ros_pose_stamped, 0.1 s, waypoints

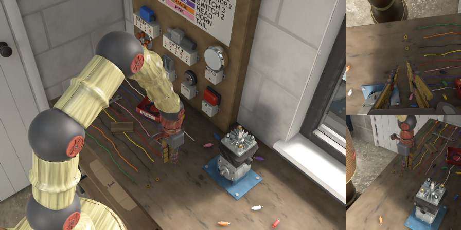R 513 -139 120, 0 -1 -100, 57 82 0, 23. Base. Camera -320 -410 1306, 65 21 -73, 32 -95 2
pose: {position: {x: 0.5128, y: -0.1389, z: 0.1204}, orientation: {x: 0.299, y: 0.954, z: -0.002, w: 0.003}}
gripper: {position: 0.0226}
base: {forward: 0.0000, left: 0.0000, turn_left: 0.000}

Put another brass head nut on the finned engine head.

pose: {position: {x: 0.4878, y: -0.1016, z: 0.0698}, orientation: {x: 0.131, y: 0.991, z: 0.000, w: 0.001}}
base: {forward: 0.0007, left: 0.0006, turn_left: 0.000}
